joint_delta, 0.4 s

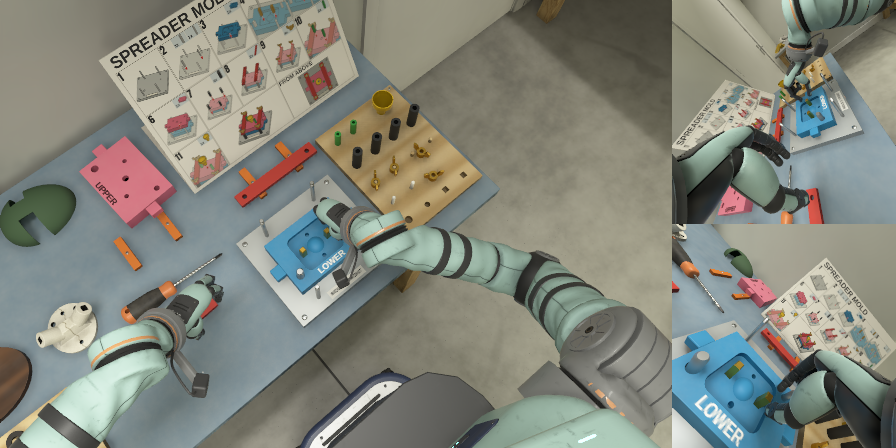R joints 21 26 -26 123 42 -110 75, 450 -162 60, 8 -1 -100, 100 0 8, 9, tips 13 24 105, 13 56 105, 5 37 55. L joints 82 63 -82 118 87 -48 34, 437 86 145, 0 0 -100, -52 85 0, 42, tips 13 -12 105, 18 -67 106, 3 -67 105. Torso joints 296. Base. Camera 194 33 959, 27 -22 -94, -64 -77 0

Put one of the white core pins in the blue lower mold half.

R430710616491743766134503t500498500i500501500m500500504 L500501500500500500500501t500500500i500499499 B500500500
